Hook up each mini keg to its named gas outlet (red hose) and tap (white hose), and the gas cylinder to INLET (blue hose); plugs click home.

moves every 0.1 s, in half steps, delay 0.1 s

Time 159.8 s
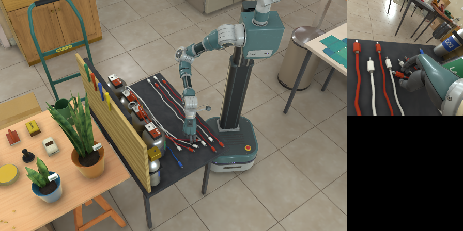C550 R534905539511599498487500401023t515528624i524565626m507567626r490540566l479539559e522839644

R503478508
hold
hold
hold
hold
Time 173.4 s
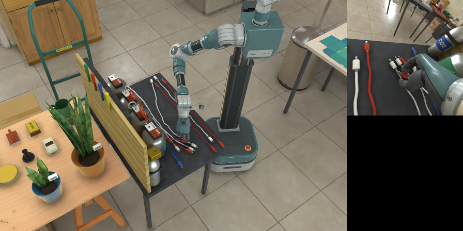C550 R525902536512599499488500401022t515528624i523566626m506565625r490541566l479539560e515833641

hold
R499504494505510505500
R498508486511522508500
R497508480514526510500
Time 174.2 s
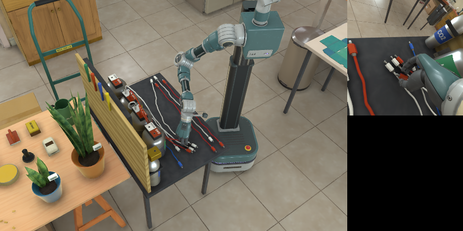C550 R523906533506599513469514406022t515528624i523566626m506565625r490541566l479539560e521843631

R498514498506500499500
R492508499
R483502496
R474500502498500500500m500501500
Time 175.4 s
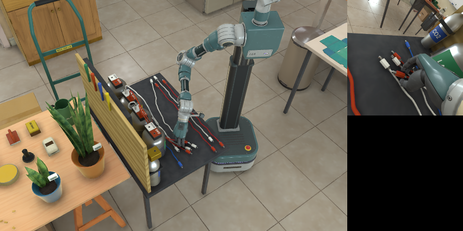C550 R518909533502600498469499405021t513529624i524565625m506566625r490541566l479539560e524844638

hold
Rm500500501
Rt503498501i500499500
hold
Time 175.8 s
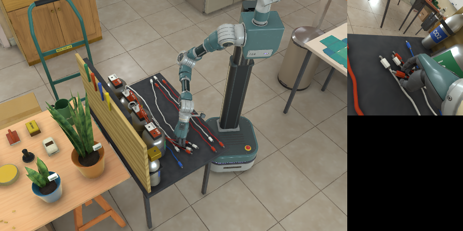C550 R519909533502600498469499405022t514529624i524566625m506565626r490541566l479539560e525844638

R512504500
R516502500t503499501
R514504500
Rm500501500
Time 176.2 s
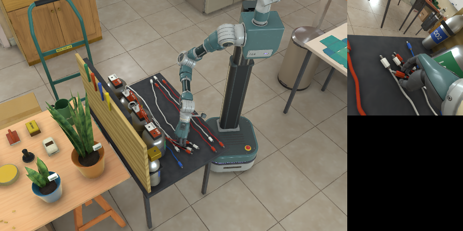C550 R521909533502600498469499405022t515528625i524565625m506565626r490541566l479539560e526845638

hold
hold
Rt502499500
R506504501492500501500
R509502505476500504500m501500500
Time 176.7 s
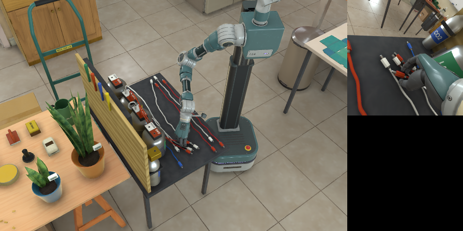C550 R521909533503600498469499405022t515528625i524565625m506566626r490541566l479539560e526845638

R513500508472498504500
R519502507484496502500t503501500
R527506504498490500500t503500500
R533506503510484498500m499500500
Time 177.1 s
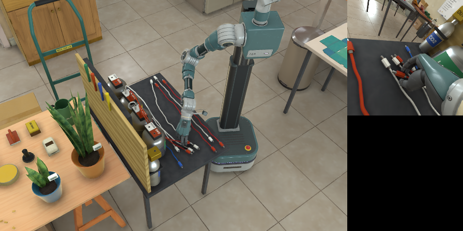C550 R523908533500599485471486405021t515529624i524565625m507566626r490541566l479539560e530845644

R535508505518482497500
R535506505520484497500t502497501
R531506505516488498500t502496501
R523504503508492499500t502495501
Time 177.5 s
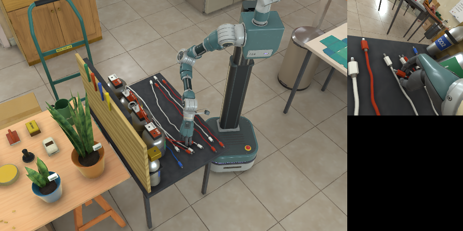C550 R529909534503600497482497402019t515531624i524565625m506566626r490541566l479539560e523842640

R510504502502494500500t502495501
R498504500t502495501
R492504499t502495501
hold
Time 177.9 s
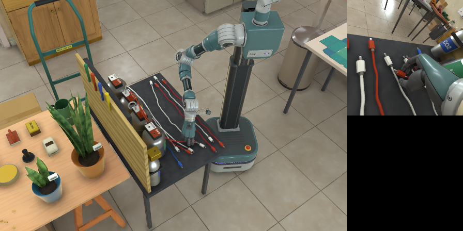C550 R530909534503600498486499401021t518529624i524565625m506566626r490541566l479539560e521841639

Rt498496501
hold
Rt496497501
Rt495497500
hold
Rt494497500
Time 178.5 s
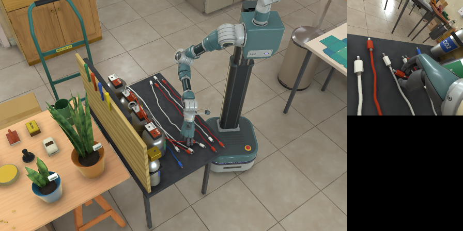C550 R530909534503600498486499401023t518528625i524565625m506566626r490541566l479539560e521841639

hold
Rt494498500
Rt494498500
hold
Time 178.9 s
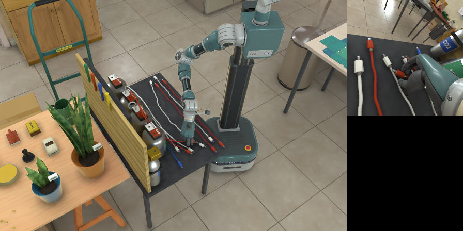C550 R530909534503600498486499401023t516527624i524565625m506566626r490541566l479539560e521841639

hold
R500500502t496499500i500499500m500498500
R502496500500500500500t499501500
R503496495500504490500t501508498i499496499m500496498r500500499l500500499
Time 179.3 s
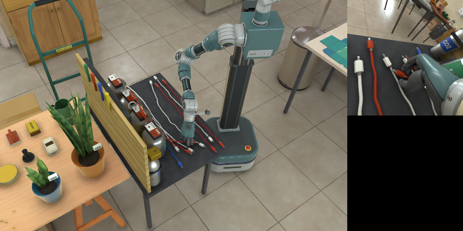C550 R529909534503600499486499401022t513527624i524565625m506565626r490541566l479539560e521841639

R507496493500506484500t502501500i500499500m500499500r500499500l501500500
R509500495498506486500t502506499i500497499m500496499r500500499l500500499
R514502498t500498501i500500501m500500501r500500501l500500501
R512502500t500503500i500498500m500499500r500501500l500499500
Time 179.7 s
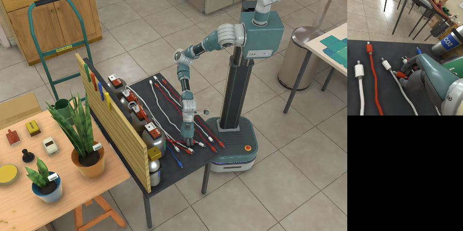C550 R531909533512599498482500402014t515532623i524562625m506561625r490540565l479539559e521841638

Rt500498501i500501501m500502501r500500501l500500501
Ri500501500m500501500
hold
hold
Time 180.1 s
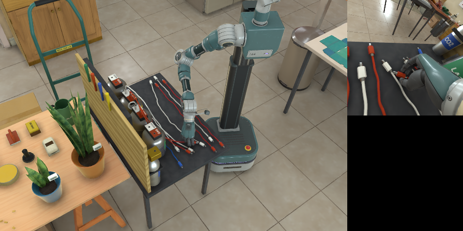C550 R532909533512599498482500402017t515531624i524562625m506563625r490540566l478539560e521841638

R502502502t500503500i500497500m500497500
R502506502t500505500i500495500m500495500
R501512506t500505500i500495500
R501514508t500506498i500497499m500498499l501500499
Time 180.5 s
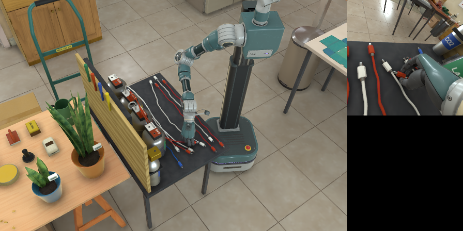C550 R532909533512599497482500402013t515532625i524560626m506560625r490540566l478539560e521841638

R502514510t502519493i498492497m500493497r500500497l501500497
R501514508t503531486i497486494m499488494
Rt504533485i497484493m499487494r500500497l501500497
Ri497483493m499486494r500500497l501500497
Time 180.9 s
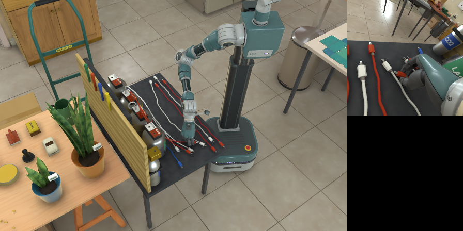C550 R532910533512599497482499402009t515535624i523560625m506559624r490540563l479539557e522841638

Rr500500497
Rr500500497l500500498
Rt504532485m500486494r500500497l500500498
hold
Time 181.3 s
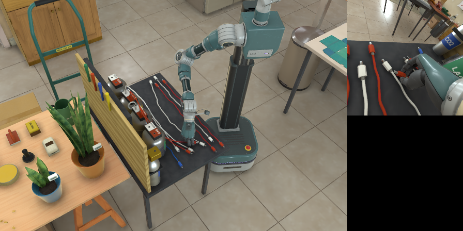C550 R532910533512599497482499402009t515535624i523560625m506558624r491540559l479539554e522841638

Rr500501498l500501498
hold
Rt503530486r499501498
R502504502t503528488i498485494m499488495l500501499
R502496498t503526490i499486495m499489496r499501499
R502486498t502524490l500501499
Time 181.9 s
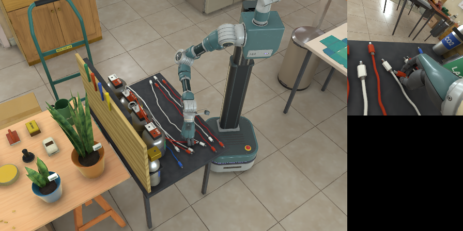C550 R532910533512599498482500402009t515535624i524560625m506558624r490541557l478541552e521841638

R502478498t502524491i498487496r500502499e486486498
R504482501
Rt502523491
R502498500
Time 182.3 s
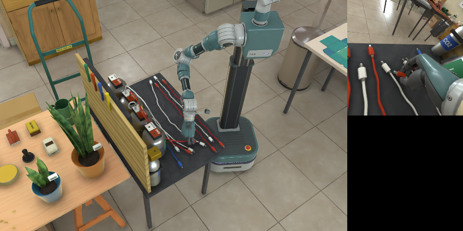C550 R532907533512599498482500402010t515534624i524560626m506558625r490543556l478542551e520840638

hold
hold
Rm500490496
R502482500498506500500t502523492
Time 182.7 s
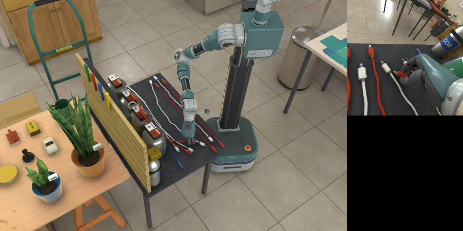C550 R532907533512599498482500402010t515534624i524560626m506559625r490543556l478542551e520840638

R502452498492520501500
R500436498486532502500
R497438496482536503500
R495448493480534503500
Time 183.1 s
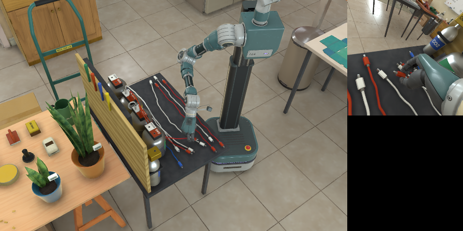C550 R531896532510599487464491407010t515534625i524559626m506559625r490543556l478542551e529845644

R493452491479534505500
R493454491479534507500
R494454489479534507500
R492452489481534509500
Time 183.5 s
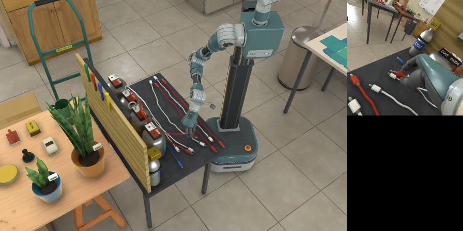C550 R529885530501596471443476421010t515534625i524559626m506559625r490543556l478542551e547853646

R491452491483534509500e561526487
R489452492483534509500e530516485
R485452494483534509500e511510482
R483450495485536508500e505510477
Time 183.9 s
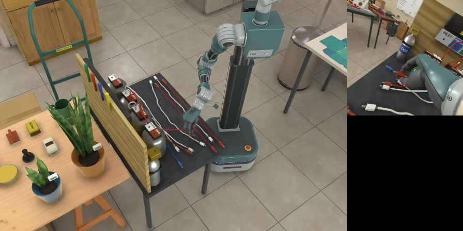C550 R526875528487591461427464441010t515534625i524559626m506559625r490543556l478542551e556858643

R483446495487536508500e495510468
R481444495487536508500e484508460
R479442495489538508500e481508452
R475438498491538507500e497514442
